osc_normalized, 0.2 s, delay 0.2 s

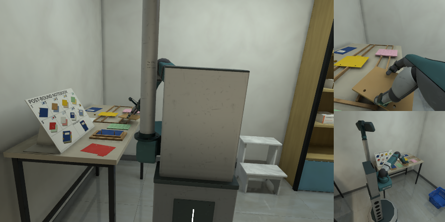R 720 409 66, 17 64 -75, 98 -17 8, 71, tips 16 3 125, 21 76 125, 4 102 125. Base. Camera -706 83 477, 97 4 -25, 5 -100 6

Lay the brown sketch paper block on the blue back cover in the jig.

[-0.316, 0.098, 0.015, -0.005, 0.006, 0.089, -0.17, 0.000, 0.000, 0.000, 0.000, 0.000, 0.000, 0.000, 0.000, 0.000, 0.000, 0.000, 0.000]
